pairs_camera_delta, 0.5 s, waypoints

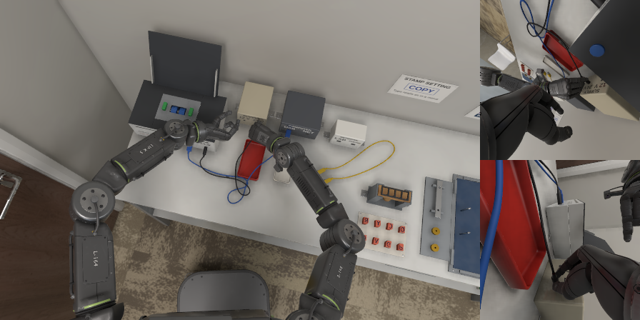R 61 -110 1210, 1 -45 89, -95 -27 -13, 0, tips 9 31 103, 14 48 106, 6 37 53, -9 36 47, -18 35 43. L -21 -131 1070, 60 -72 33, -65 -69 -32, 14, tips 13 -21 104, 13 -58 106, 5 -36 62, -8 -34 55, -18 -33 50. Base. Camera 1159, 1 -31 -95

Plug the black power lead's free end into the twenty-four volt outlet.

R: position x=-1 y=-3 z=+1 rotation rx=-6.2 ry=+25.8 rz=-8.0 thumb thumb_x=+4 thumb_y=+25 thumb_z=-12 index index_x=+4 index_y=-24 index_z=-12 middle middle_x=+0 middle_y=+0 middle_z=+0 ring ring_x=+0 ring_y=+0 ring_z=+0 little little_x=+0 little_y=+0 little_z=+0 | L: position x=+0 y=+0 z=+0 thumb thumb_x=+0 thumb_y=+0 thumb_z=+0 index index_x=+0 index_y=+0 index_z=+0 middle middle_x=+0 middle_y=+0 middle_z=+0 ring ring_x=+0 ring_y=+0 ring_z=-1 little little_x=+0 little_y=+0 little_z=-1 | base forward=+0 left=+0 turn_left=+0.0
